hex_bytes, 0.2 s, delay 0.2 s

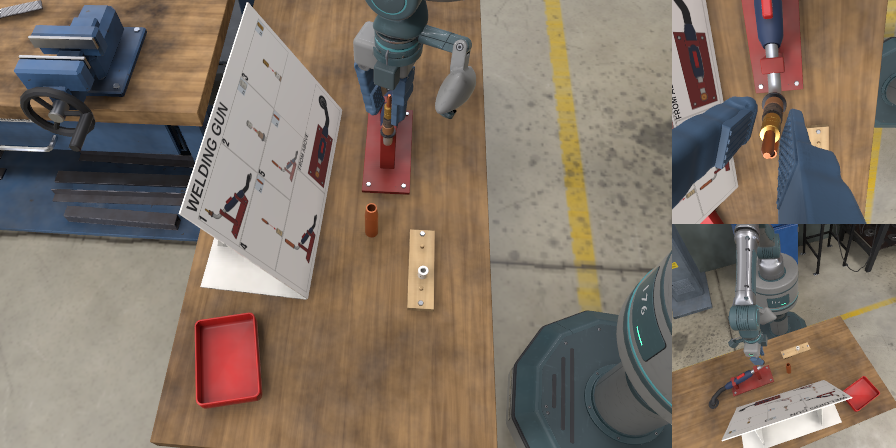R 53 719 607, 0 100 0, 89 0 -46, 23. Base. Camera 928, -5 87 49, 100 6 0

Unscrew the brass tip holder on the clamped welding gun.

7C47E8800800801D89BE3800800800
